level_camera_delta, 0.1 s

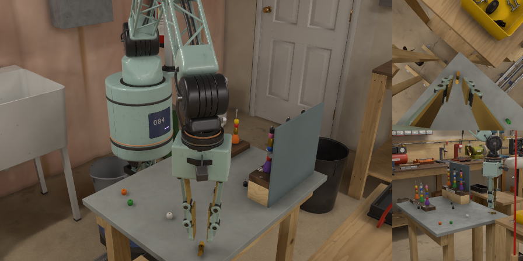R 16 616 747, 0 100 1, -99 0 17, 30. Camera 682, 0 43 90, 100 -1 0

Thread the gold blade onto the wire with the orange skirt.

R500502498499500500500
